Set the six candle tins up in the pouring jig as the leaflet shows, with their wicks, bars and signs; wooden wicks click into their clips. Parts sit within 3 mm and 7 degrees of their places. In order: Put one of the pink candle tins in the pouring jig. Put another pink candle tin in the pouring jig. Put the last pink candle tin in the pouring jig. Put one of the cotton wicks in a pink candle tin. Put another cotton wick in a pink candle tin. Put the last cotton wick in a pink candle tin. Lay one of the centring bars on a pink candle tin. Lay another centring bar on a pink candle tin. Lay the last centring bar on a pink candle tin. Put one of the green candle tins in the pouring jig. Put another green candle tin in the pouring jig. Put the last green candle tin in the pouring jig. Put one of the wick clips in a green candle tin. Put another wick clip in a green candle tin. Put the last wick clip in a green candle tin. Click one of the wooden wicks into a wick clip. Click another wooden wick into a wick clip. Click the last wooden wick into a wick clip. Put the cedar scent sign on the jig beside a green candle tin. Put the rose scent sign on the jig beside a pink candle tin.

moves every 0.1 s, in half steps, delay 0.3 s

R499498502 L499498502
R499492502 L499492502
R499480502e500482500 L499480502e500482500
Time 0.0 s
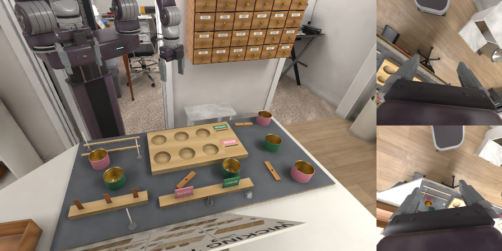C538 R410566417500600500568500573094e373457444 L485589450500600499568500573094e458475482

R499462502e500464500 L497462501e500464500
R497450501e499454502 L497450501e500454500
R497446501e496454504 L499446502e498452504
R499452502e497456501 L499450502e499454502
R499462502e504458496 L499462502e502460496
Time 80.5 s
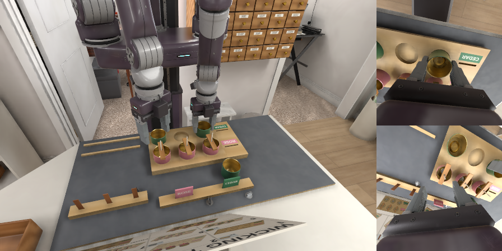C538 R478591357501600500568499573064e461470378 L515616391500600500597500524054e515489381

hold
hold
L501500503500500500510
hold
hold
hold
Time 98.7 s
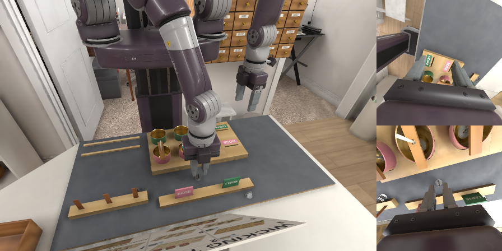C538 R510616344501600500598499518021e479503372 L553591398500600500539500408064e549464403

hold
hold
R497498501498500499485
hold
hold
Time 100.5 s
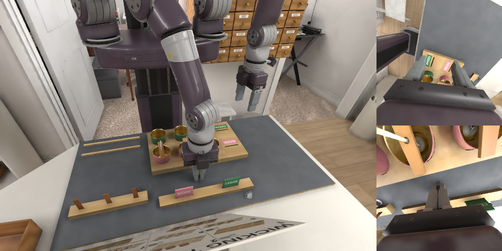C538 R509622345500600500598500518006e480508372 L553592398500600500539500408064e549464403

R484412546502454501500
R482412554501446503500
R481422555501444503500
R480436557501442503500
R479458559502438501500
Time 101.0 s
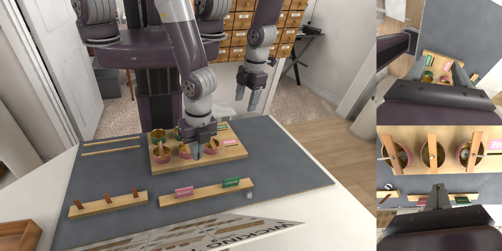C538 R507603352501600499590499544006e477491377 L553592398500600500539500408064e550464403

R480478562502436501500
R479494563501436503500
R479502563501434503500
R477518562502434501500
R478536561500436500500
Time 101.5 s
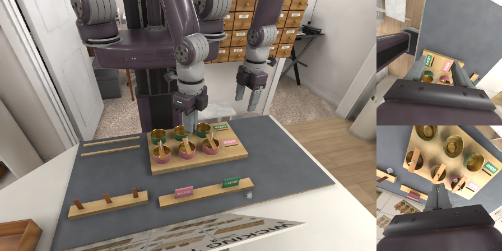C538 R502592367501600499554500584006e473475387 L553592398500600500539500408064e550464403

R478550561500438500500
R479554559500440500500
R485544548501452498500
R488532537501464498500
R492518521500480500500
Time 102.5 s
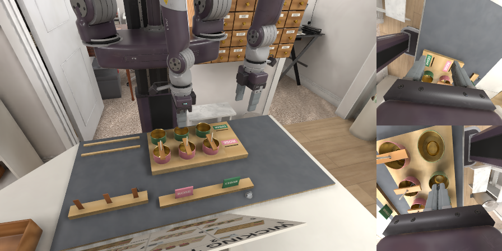C538 R495606389500600500476500597006e479482396 L553591398500600500539500408064e549464403

hold
R497512501
R496528500
R496536500
R497538501
R497536501e504536496 Le501500498
R497532501
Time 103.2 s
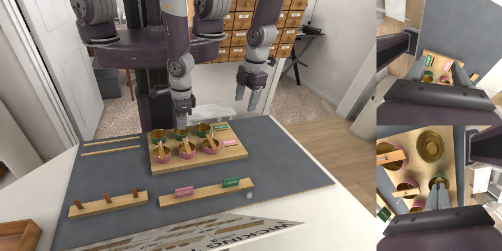C538 R495610388500600500476500597006e480484395 L553591398500600500539500408064e550464403

R497524501
R497516501
R496508503
hold
hold
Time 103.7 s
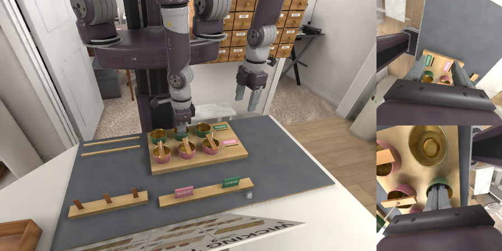C538 R495619388500600500476500597006e482493394 L553591398500600500539500408064e550464403

hold
R499500502501500498510
R499500502501500498504
R497498501500500500500
hold
hold
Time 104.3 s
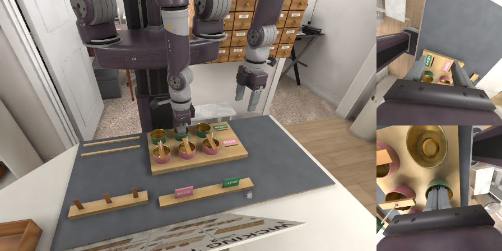C538 R495620388500600500476500597011e482494394 L553591398500600500539500408064e550464403

hold
hold
R497478501 L496502482500500500460
R497456501 L493508461500500500460
R496438496500504500500 L491514435500500500472
R491434491500508500518 L489516420
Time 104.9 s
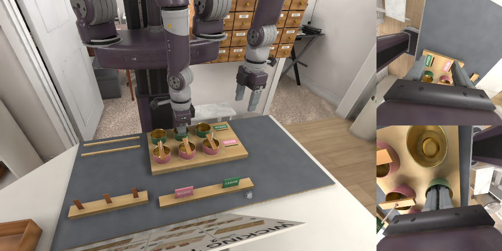C538 R495619388500600500476500597010e482494394 L553592398500600500539500408064e550464403

R488448485500514500500 L491514430
R485468481500518500500 L493508452498500499500
R485480481500518500500 L496506464
R487480482500518500500 L495506466
R485480481502518501500 L492506467
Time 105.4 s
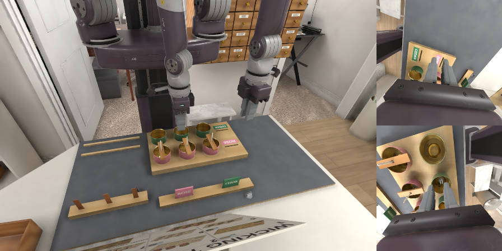C538 R494606386501600500482501598028e477481395 L551595382500600501539501408015e546469393

R480476469500526500500 L491508455
R467462450500544500500 L491514430
R457456431499560502500 L489520407
R451468424499566502500 L486520399
R452482422500566500500 L486520399
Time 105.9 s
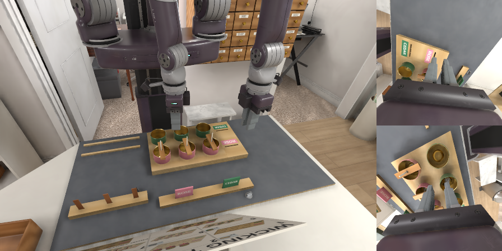C538 R490601380501600500500500600028e472477392 L550597372500600500539500408015e543472388

R451492424500566500500 L488522400
R453500425499566502500 L489522402
R457514431499562502500 L489520407
R458532436499558502500 L490522419
R461556440499554502500 L493532443497500501500
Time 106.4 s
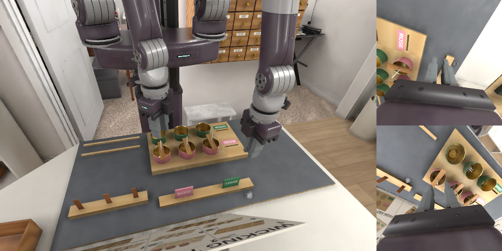C538 R479594361501600500554499584028e460473382 L547603346500600501539501408015e539484377

R463572441499552502500 L495540466
R465576444497550501500 L498542486
R467568450497546501500 L499536497
R474552462498536499500 L500520504
R483534476498522499500
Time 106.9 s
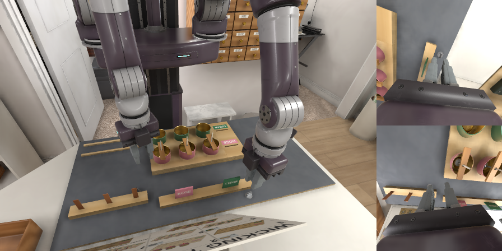C538 R469604343500600501589499546028e455484369 L545611328499600500538501408015e536499370

R492516489497510501500
R496504498
hold
hold
hold
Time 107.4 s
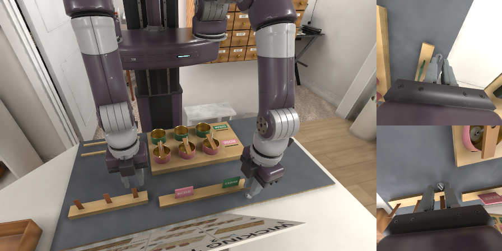C538 R464617334500600501598500520028e452496361 L545616327499600500539500408015e536503369

hold
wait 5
L499496502
hold
hold
hold
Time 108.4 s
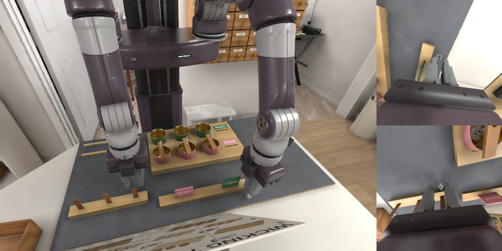C538 R464617334500600500598500521028e452496361 L545616327499600500539500408015e536503369

R502512501 L501512503500498500500
R504526500 L501526503500496500500
R504530500 L499530502
R502524501 L499524502
R499514502 L499514502
hold
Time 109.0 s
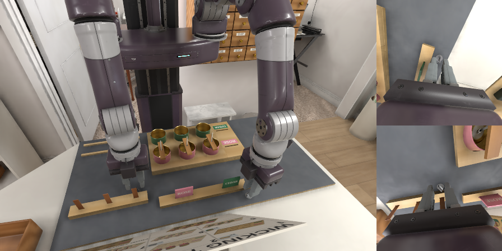C538 R464620334500600500598500521028e453499360 L545619328499600500540500408015e537506369

hold
R499498502500500500478 L499496502500500500491
hold
hold
L499498502500500500497
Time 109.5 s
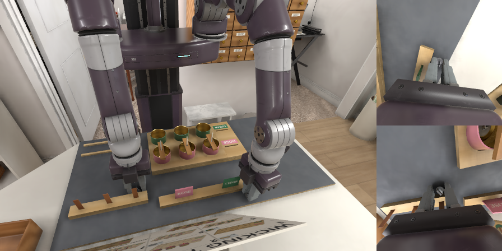C538 R465623334500600500598500521028e453502359 L545623327499600500540500408015e537509368

hold
R499498502500500500497
L499498502498500499504
R499498502500500500504
L499498502500500500500
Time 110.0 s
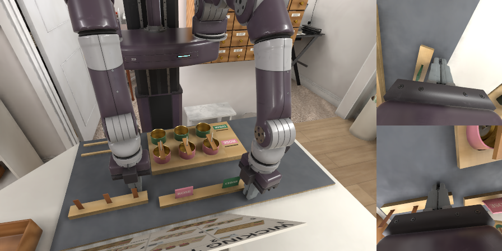C538 R465623334500600500598500521006e453502359 L545622327499600500540500408005e537509368

hold
hold
hold
hold
R499480502
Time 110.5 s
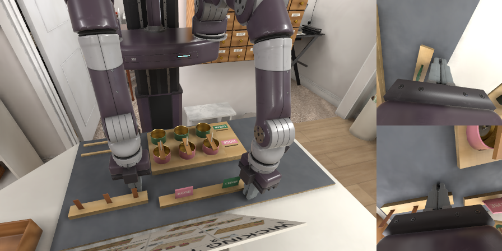C538 R465623334500600500598500521006e453502359 L545622327499600500540500408006e537509368

R499464502
R501458507
R501466516
R503488526
R505510534
R504524531
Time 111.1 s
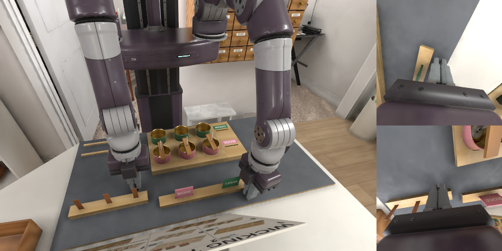C538 R465618334500600500598500521006e453497361 L545622327499600500540500408006e537509368

R503528524
R499526515
R499518506
R499510502
hold
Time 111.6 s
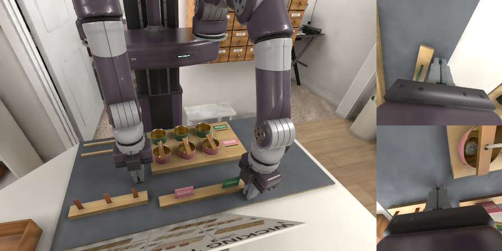C538 R466620341500600500598500521006e455497362 L545622327499600500540500408006e537509368

hold
hold
R499498502498500499515
hold
hold
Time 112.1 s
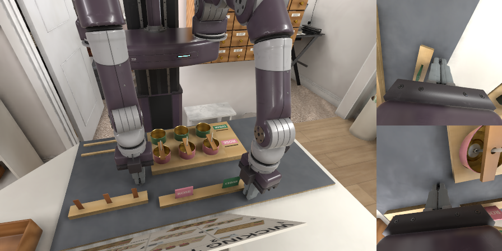C538 R466623341500600500598500521006e455500362 L545622327499600500540500408006e537509368

R499498502
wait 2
R499484502
R500470500
R500466496
R502472492
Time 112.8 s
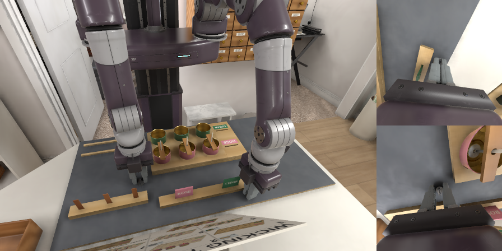C538 R465623341500600500598500521021e455499362 L545622327499600500540500408006e537509368

R501484494
hold
R499498502
hold
hold
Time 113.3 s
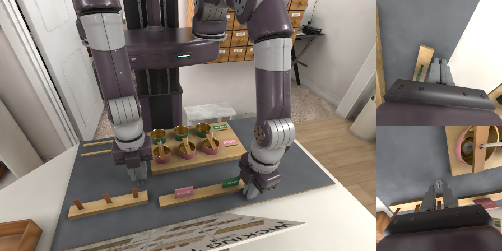C538 R466616340500600499598500521021e454494363 L545622327499600500540500408006e537509368

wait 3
R497514501
R498528499500502500500
R498530499
R498524499
R499514502
hold
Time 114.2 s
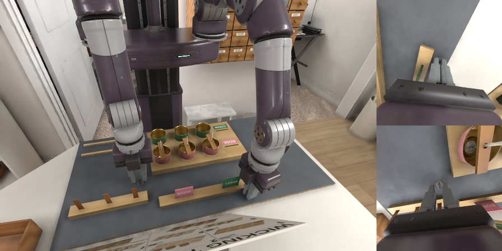C538 R466619340500600500598500520021e455497362 L545622327499600500540500408006e537509368

hold
R499498502500500500485
R499498502
hold
hold
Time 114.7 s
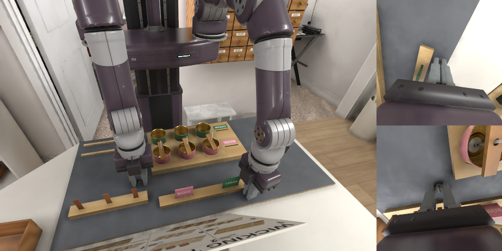C538 R466623339500600500598500520021e455500361 L545622327499600500540500408006e537509368

R499498502500500500497
R499498502500500500504
hold
hold
hold
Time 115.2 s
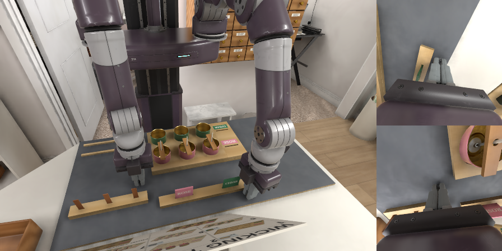C538 R466623339500600500598500520006e455500361 L545622327499600500540500408006e537509368

hold
R500478504500496500500
R501454512500490500500
R505436530500470500500
R510430550500450500500
R514426561500438500500
R514426565502434501500
R514430565502432501500
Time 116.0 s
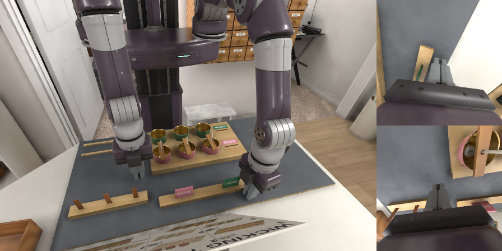C538 R466615342500600499596500529006e455492364 L545622327499600500540500408006e537509368

R512440564502434501500
R512464564502434501500
R511492562502436501500
R513516563502434501500
R514530565502430501500
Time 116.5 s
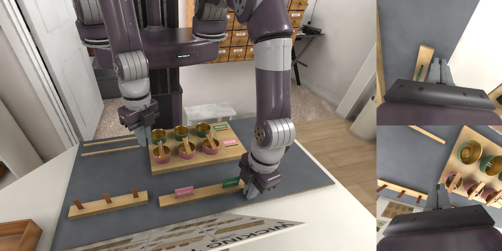C538 R469597358501600499564501577006e456474378 L545622327499600500540500408006e537509368

R514536570500430500500
R514536565501434498500
R511532557500444500500e540524509 Le499502502
R508524547500456500500
R505512525500474500500
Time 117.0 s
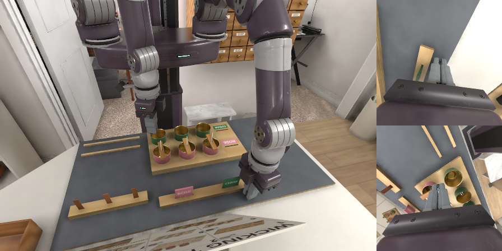C538 R473601374500600500509500600006e462475385 L545622327499600500540500408006e537509368

hold
hold
hold
hold
hold
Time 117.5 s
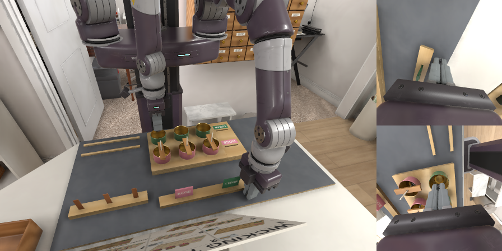C538 R475606383500600500476500597006e469480387 L545622327499600500540500408006e537509369

hold
R497514501
R497528501
R497536501
R499538502
R499538502
R499532502
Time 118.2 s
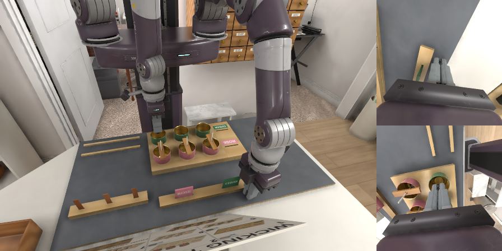C538 R474609383500600500477500597006e470482386 L545622327499600500540500408006e537509369

R497524501
R496516503
R499508502
hold
hold
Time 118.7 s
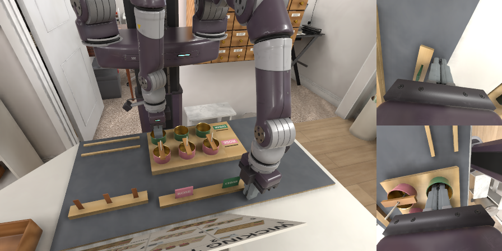C538 R474618383500600500477500597006e473491384 L545622327499600500540500408006e537509369

hold
R496500503498500499510
R496500503498500499504e509500487
Re510500485
R500498500
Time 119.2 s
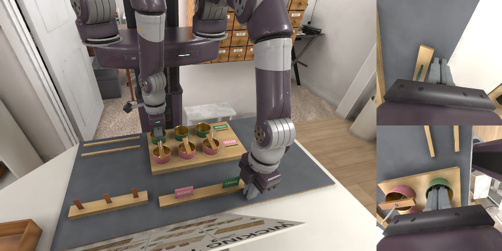C538 R474620383500600500477500597011e473493383 L545622327499600500540500408006e537509369

hold
hold
hold
R499480502 L499480502
R499458502 L497456505
R496442500 L493432514500502500500
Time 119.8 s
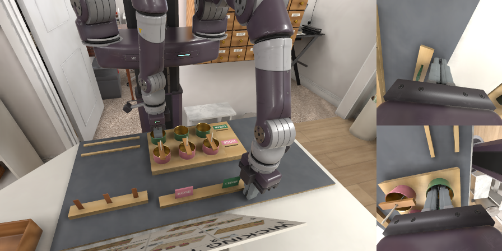C538 R474620383500600500477501597010e474493382 L545622327499600500540500408006e537509369

R495440497 L489424521
R496458496 L491446518
R498484499502500501500
Re528498467
hold
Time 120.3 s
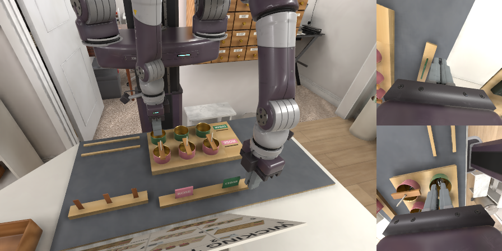C538 R474609382501600499477501597010e470482385 L544610329500600499539499408006e536497371

hold
hold
hold
R496500503
hold
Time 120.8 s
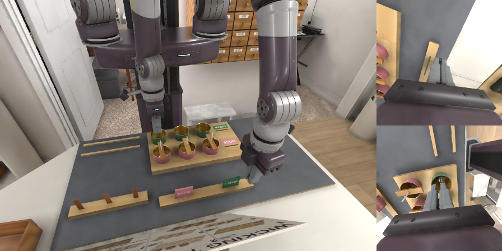C538 R474607382500600500477500597010e470481385 L544608330499600500539500408006e536495372

R497498501500500500509 L499498502
R492490485 L491484518500502500500
R482480464 L481462542
R471478438 L470452563500504500500
R460484419 L461456581500506500500
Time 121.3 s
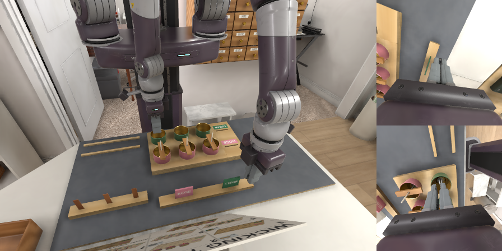C538 R474607382500600500477500597018e470481385 L544608330499600500539500408006e536495372

R459492405 L457462590502508501500
R459494400 L456464592502508501500
R462496407 L460468587503506499500
R463498418 L464470580503506499500
R465498424 L466474577502506501500
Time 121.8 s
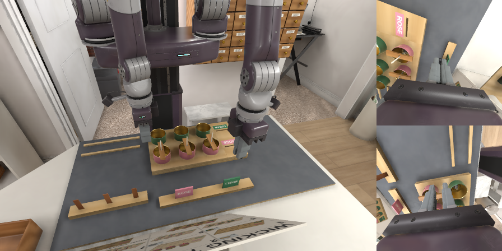C538 R467604365500600500476500597019e460478374 L536598347500600498535499406006e531479379

R462498416 L462482584502506501500
R459500408 L459496589502506501500
R458502407 L462516584502508501500
R462502416e473516446 L465536574e476530526
R471502434 L468550571502506501500
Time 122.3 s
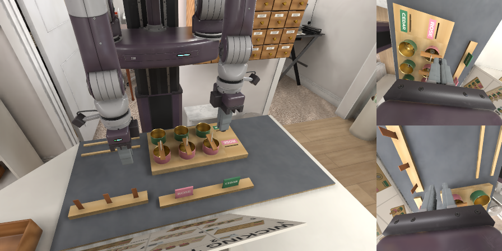C538 R458604342501600501476499597019e449481364 L526592368500600499530499405006e525467388

R480504456e488510462 L471554566e479556563
R491500478e495504479 L477544554499504502500e484548562
R497500496e498502490 L485530539e492534547
L494512521e495516522
L498502508e499504506
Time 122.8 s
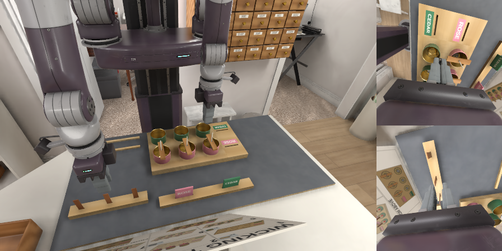C538 R450605322501600501477499597019e442485353 L517602387500600500525500403006e518475396

Le501500498
hold
hold
hold
hold
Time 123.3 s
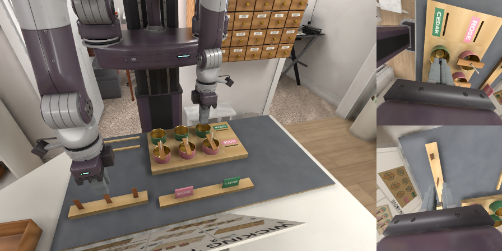C538 R449605322500600500476500597019e442485352 L515606391499600499524500403006e516479402

hold
R502498501
hold
hold
hold
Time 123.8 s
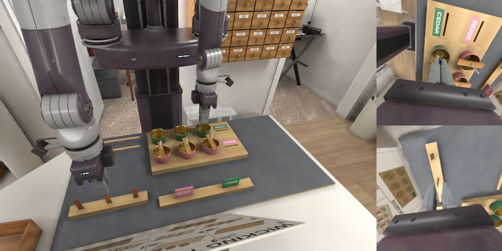C538 R449605322500600500476500597019e442485352 L515606392499600499524500403006e516479402

hold
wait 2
R503510499 L500512500
R506522496 L500528500
R505532498 L501536503
R503532499 L501538503
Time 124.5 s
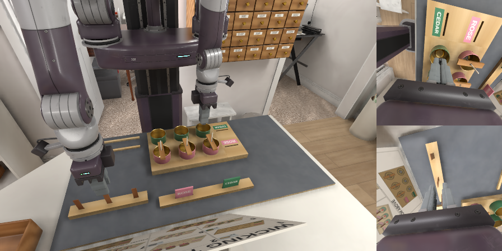C538 R449605321500600500477500597019e442485352 L515606391499600499524500403006e516479402

R501528503 L501534503
R499520502 L499530502
R499510502 L499524502
L499518502
hold
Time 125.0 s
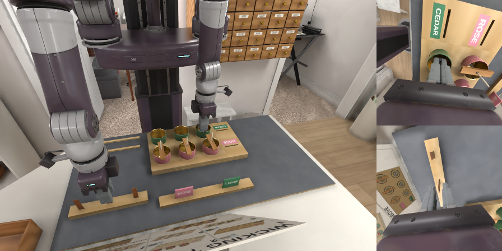C538 R450613321500600500477500597019e443492349 L515616391499600500524500403006e516488402

hold
L501498503
R501498503500500500481
hold
hold
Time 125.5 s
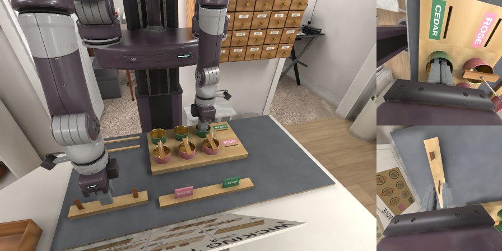C538 R450614321500600500477500597019e443493349 L515619391499600499524500403006e516492402

hold
hold
hold
L501500503500500500510
L499500502500500500504
hold
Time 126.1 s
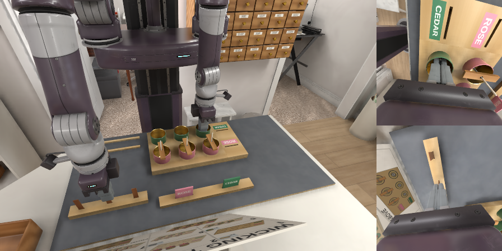C538 R450614321500600501476499597000e443493349 L515619391499600499524500403006e516492402

hold
L501498503
hold
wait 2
R500476500 L500480500
R502456501 L502458501
